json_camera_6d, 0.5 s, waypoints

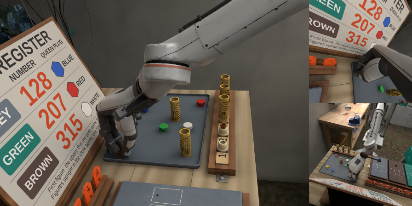R -81 111 770, 4 84 54, -75 -34 57, 3, tips 21 54 177, 34 80 179, 9 76 177, -14 58 87, -30 57 79. Camera 498, -9 -86 -50
{"arm": {"position": [-0.081, 0.111, 0.770], "rotation": [-0.665, 0.424, -0.615, -0.746, -0.338, 0.574], "gripper": 0.003, "thumb": [0.021, 0.054, 0.177], "index": [0.034, 0.080, 0.179], "middle": [0.009, 0.076, 0.177], "ring": [-0.014, 0.058, 0.087], "little": [-0.030, 0.057, 0.079]}}

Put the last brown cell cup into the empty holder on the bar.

{"arm": {"position": [-0.046, 0.064, 0.743], "rotation": [-0.665, 0.425, -0.614, -0.746, -0.338, 0.574], "gripper": 0.000, "thumb": [0.022, 0.059, 0.175], "index": [0.033, 0.077, 0.178], "middle": [0.009, 0.076, 0.177], "ring": [-0.014, 0.058, 0.086], "little": [-0.030, 0.057, 0.078]}}
